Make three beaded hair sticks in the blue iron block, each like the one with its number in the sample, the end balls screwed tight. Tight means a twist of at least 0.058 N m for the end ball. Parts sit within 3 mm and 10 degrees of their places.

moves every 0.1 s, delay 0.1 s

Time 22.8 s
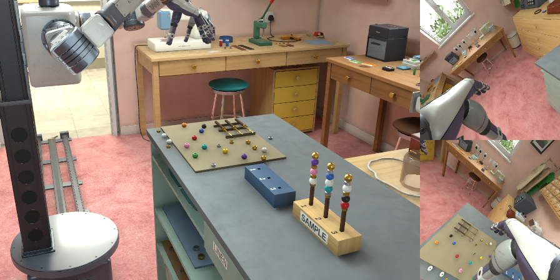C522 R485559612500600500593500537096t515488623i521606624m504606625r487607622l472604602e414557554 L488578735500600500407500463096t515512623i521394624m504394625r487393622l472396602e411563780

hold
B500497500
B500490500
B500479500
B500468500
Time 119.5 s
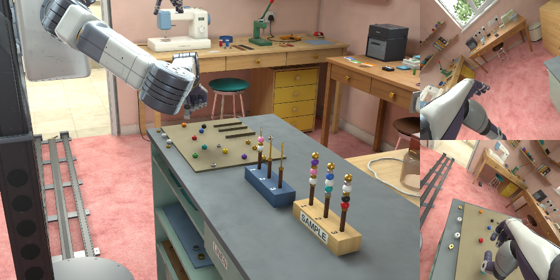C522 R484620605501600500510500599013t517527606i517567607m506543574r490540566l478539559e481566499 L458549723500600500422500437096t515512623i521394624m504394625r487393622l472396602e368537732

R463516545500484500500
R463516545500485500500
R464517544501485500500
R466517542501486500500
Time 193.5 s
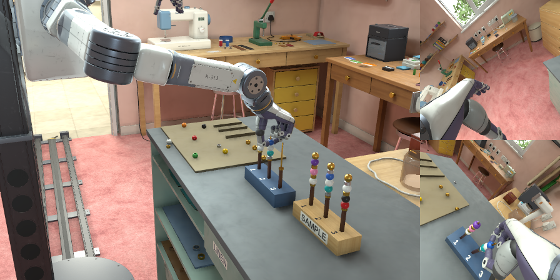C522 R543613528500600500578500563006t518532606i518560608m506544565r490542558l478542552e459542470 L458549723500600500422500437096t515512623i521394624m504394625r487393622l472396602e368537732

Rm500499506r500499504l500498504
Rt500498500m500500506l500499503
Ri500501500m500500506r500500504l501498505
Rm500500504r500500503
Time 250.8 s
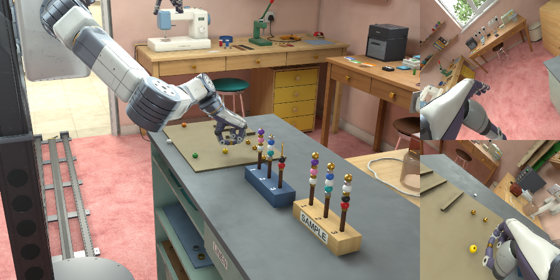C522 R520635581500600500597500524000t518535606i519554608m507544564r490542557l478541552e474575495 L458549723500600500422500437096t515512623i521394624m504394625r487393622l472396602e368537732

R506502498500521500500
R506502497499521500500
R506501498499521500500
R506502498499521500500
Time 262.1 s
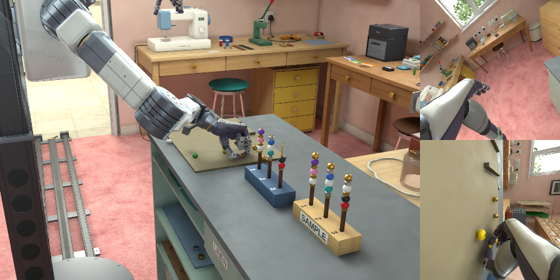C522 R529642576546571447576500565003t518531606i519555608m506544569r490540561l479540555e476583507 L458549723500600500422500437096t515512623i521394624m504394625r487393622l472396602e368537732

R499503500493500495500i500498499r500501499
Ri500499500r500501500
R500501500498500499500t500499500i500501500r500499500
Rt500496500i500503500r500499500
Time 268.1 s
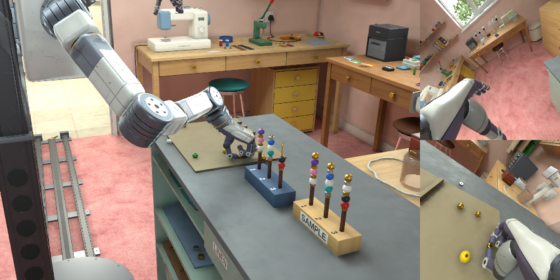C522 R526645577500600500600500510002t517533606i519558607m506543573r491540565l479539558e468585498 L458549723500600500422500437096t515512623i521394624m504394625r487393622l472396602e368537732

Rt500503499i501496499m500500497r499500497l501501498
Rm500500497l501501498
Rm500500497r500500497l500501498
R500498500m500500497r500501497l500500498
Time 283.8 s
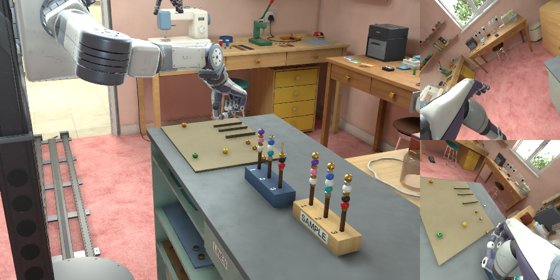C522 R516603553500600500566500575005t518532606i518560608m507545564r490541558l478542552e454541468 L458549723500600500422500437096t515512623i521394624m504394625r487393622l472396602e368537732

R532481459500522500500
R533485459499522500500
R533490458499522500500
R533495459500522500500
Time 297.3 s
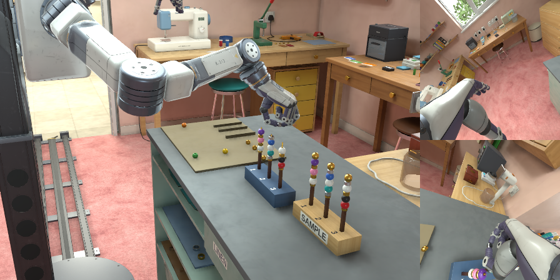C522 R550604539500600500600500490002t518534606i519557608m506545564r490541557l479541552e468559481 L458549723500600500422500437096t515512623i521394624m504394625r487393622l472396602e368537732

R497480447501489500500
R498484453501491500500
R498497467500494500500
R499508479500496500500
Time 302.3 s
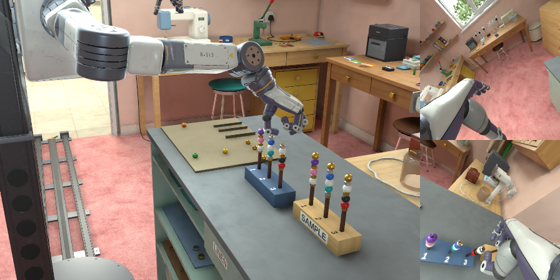C522 R549599514501600500600499508013t518527606i518567608m506544574r490540566l479539560e454540468 L458549723500600500422500437096t515512623i521394624m504394625r487393622l472396602e368537732

hold
hold
hold
Rt500500501i499501502m500500501
Rt500494509i499509511m499501512
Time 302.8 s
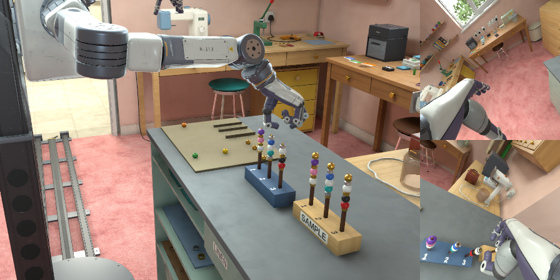C522 R549596514500600500600500509013t518527606i518567608m506544574r490540566l479539560e454539467 L458549723500600500422500437096t515512623i521394624m504394625r487393622l472396602e368537732

Rt500481517i501524517m498514535
Rt499469516i503533513m499537547
Rt500470508i505525505m501557537
Rt498480500i506511499m502543517
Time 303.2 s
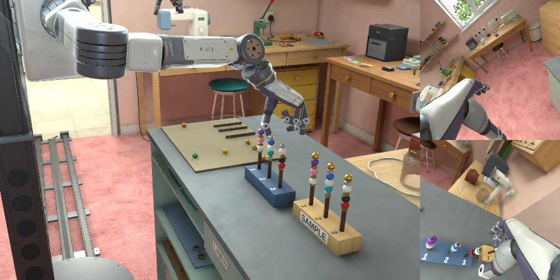C522 R549596514500600500600500509050t518509623i518592626m505556609r490540566l479539560e454539467 L458549723500600500422500437096t515512623i521394624m504394625r487393622l472396602e368537732

Rt498491498i504505499m501527502
Rt498496499m500511499
Rm500507499
hold
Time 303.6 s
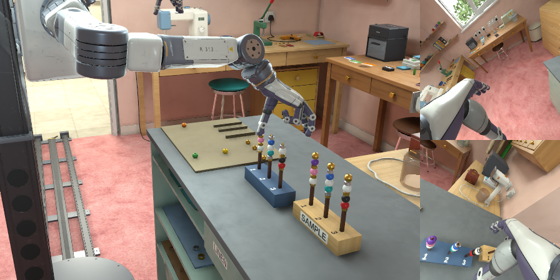C522 R549596514500600500600500509096t515488623i523606624m506605626r490540566l479539560e454539467 L458549723500600500422500437096t515512623i521394624m504394625r487393622l472396602e368537732

hold
R500499503500499500500t500511501i500485501m500488500
R500499508500497500500t500516501
R499499518500493500500t500515501i500487500m500488500
R498500526500489500500t500512500i500489500m500488500
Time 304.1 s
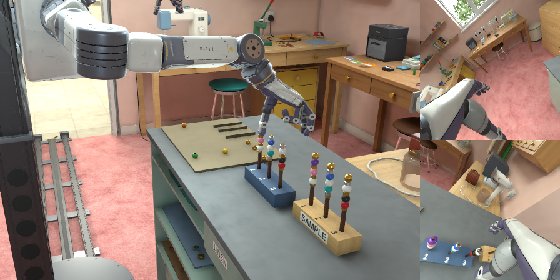C522 R549596515500600500599500510082t515497624i523593626m506597625r490540566l479539560e455540468 L458549723500600500422500437096t515512623i521394624m504394625r487393622l472396602e368537732

R498500536500486500500t500513500i500488500m500488500
R497500543500483500500t500513500i500488500m500488500
R497500548500481500500t500511500i500488500m500488500e518519513
R496500550500480500500t500510500i500488500m500488500
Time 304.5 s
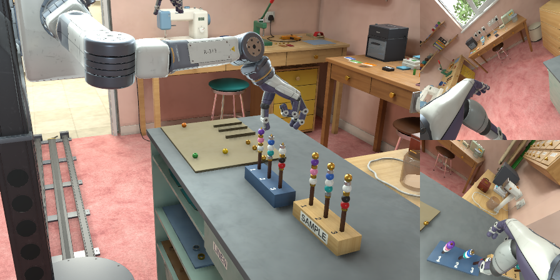C522 R548596527500600500596500526052t515514624i523579625m506583625r490540566l479539560e458545470 L458549723500600500422500437096t515512623i521394624m504394625r487393622l472396602e368537732

R497500551500480500500t500509500i500495500m500488500
R496501551500479500500t500502500i500495500m500495500
R497506550500480500500t500503500m500496500
R497513549500480500500i500498500
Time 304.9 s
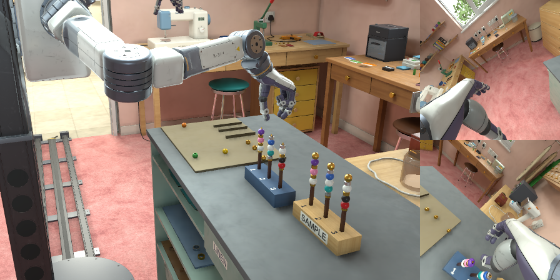C522 R546596546500600500586500551030t515524625i523570625m506569625r490540566l479539560e465553477 L458549723500600500422500437096t515512623i521394624m504394625r487393622l472396602e368537732

R497526545500482500500t500507499i500497499m500496499r500501498l500500498
R497537540500484500500t500502500i500499500m500499500r500501500l501500500
R498547534500486500500i501500500r500500501
R498549529500488500500i500501500l500500501
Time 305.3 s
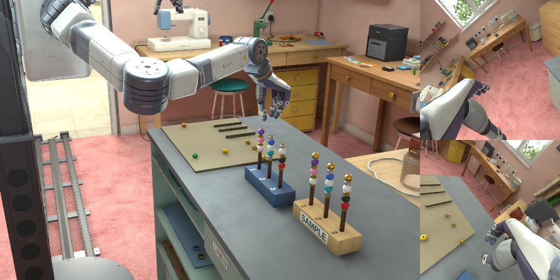C522 R545605563500600500571500570023t515528624i523566625m506566625r490541565l479539559e472562486 L458549723500600500422500437096t515512623i521394624m504394625r487393622l472396602e368537732

R498549523500491500500i500501500
R499544519501493500500
R499538512501495500500
R500532508
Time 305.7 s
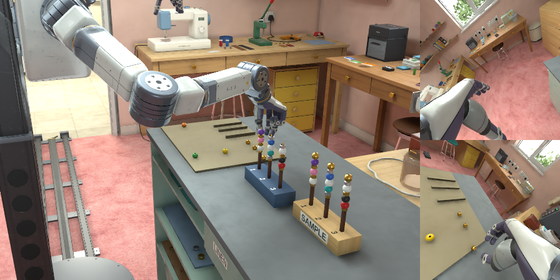C522 R544623573500600500561500579025t515526625i524567625m506567625r490540566l478539560e474572493 L458549723500600500422500437096t515512623i521394624m504394625r487393622l472396602e368537732

R499525503500499499500
R499519502
R500510500
R500505500500500500500
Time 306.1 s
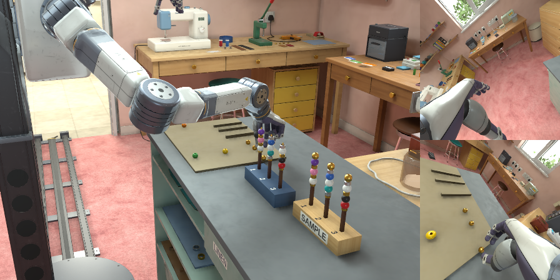C522 R543633575500600500559500581025t515526625i524567625m506567625r490540566l478539560e474576496 L458549723500600500422500437096t515512623i521394624m504394625r487393622l472396602e368537732

hold
hold
hold
R500503500
R500507500
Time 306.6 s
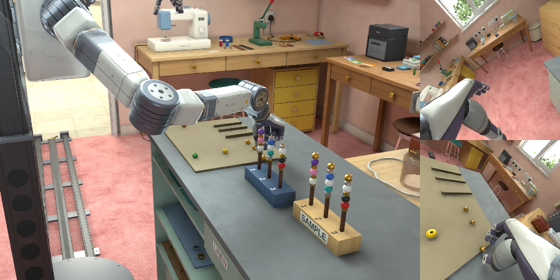C522 R543634575500600500559500581025t515526625i524567625m506567625r490540566l478539560e473577496 L458549723500600500422500437096t515512623i521394624m504394625r487393622l472396602e368537732

R500510500
R500511500
R500511500
R500510500
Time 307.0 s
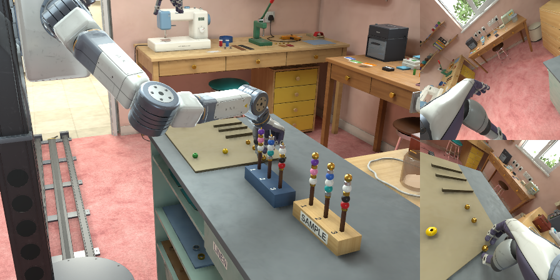C522 R543638575500600500559500581025t515526625i524567625m506567625r490540566l478539560e473578497 L458549723500600500422500437096t515512623i521394624m504394625r487393622l472396602e368537732

hold
hold
hold
Rt500506500i500495500m500495500
hold
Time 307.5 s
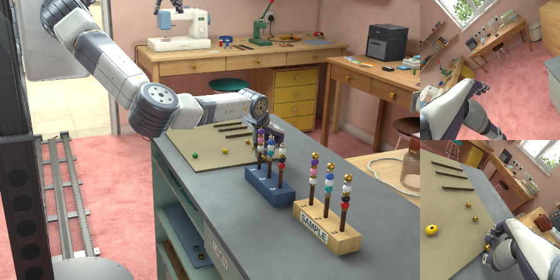C522 R543640575500600500559500581025t515527625i524567625m506567625r490540566l478539560e473579498 L458549723500600500422500437096t515512623i521394624m504394625r487393622l472396602e368537732

Ri500495500m500495500
Rt500505500i500495500m500495500
Rt500505500i500495500m500495500
Rt500505500i500495500m500495500
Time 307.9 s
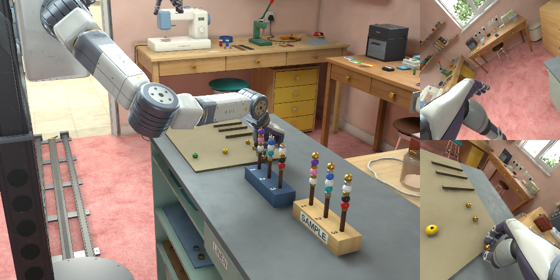C522 R543640575500600500559500581012t515533625i524560625m506560626r490540566l478539560e473579498 L458549723500600500422500437096t515512623i521394624m504394625r487393622l472396602e368537732

Rt500501500i500499500m500499500
Rt500505498i499498499m500498498r500500499l501500499
Rt501509497i499497499m500497498r500500497l501500497
R500501500t501508497
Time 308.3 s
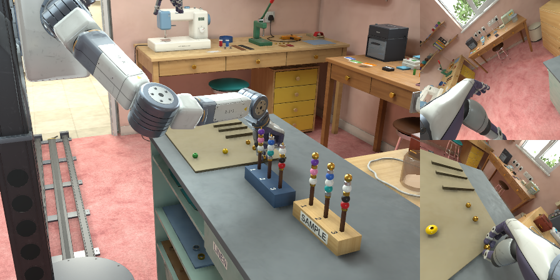C522 R543640575500600500559500581010t515534625i524559626m506559626r490540566l478539559e473579498 L458549723500600500422500437096t515512623i521394624m504394625r487393622l472396602e368537732

Rt500508498i500495499m500496499r500500497l501500497
Rr500500497l501500497
Ri499495498
Rt501508498r500500497l500501498
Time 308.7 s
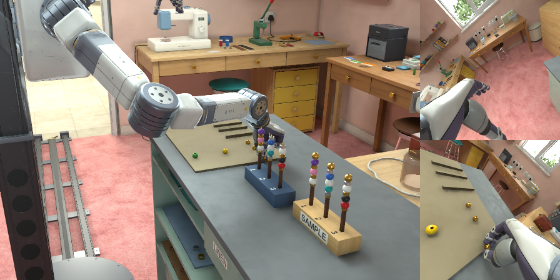C522 R543640575500600500559500581008t515535625i524558626m506558626r490540562l479539555e473579498 L458549723500600500422500437096t515512623i521394624m504394625r487393622l472396602e368537732

hold
R500500500
R500496500m500496498r500501498l500501499
R500490500
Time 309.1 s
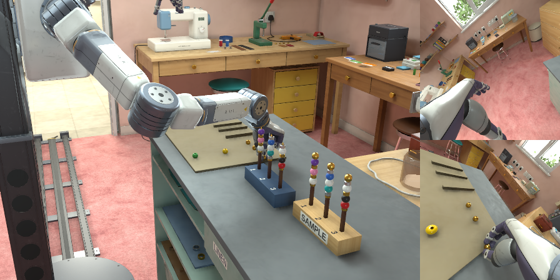C522 R543640575500600500559500581008t515535625i524558625m506558626r490540560l479540554e473579498 L458549723500600500422500437096t515512623i521394624m504394625r487393622l472396602e368537732

R500480499e504489494
R500470497
R501459488500498500500r500501499l500500499
R502453478500497500500
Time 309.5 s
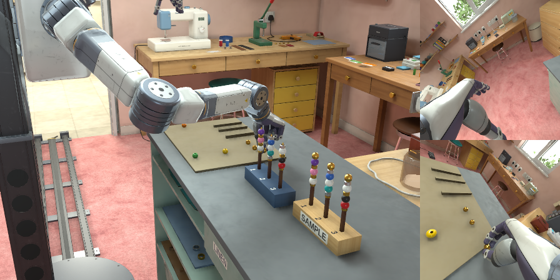C522 R543632574500600500559500581008t515535625i524558625m506558625r490541558l479541553e474575496 L458549723500600500422500437096t515512623i521394624m504394625r487393622l472396602e368537732

R503449469500496500500
R502450465500496500500
R502450462500496501500
R502451461500496501500
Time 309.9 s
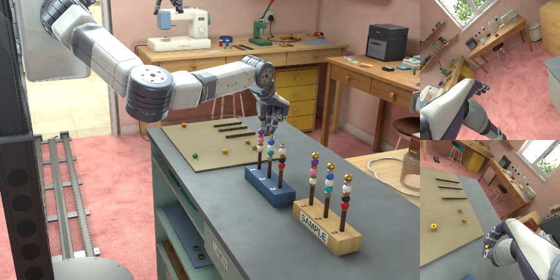C522 R545613563501600500555499584007t515536625i524558625m506558625r490542557l478541552e473566488 L458549723500600500422500437096t515512623i521394624m504394625r487393622l472396602e368537732

R503453460500495501500
R503456457500495500500
R503464452500494500500
R504472446500494500500
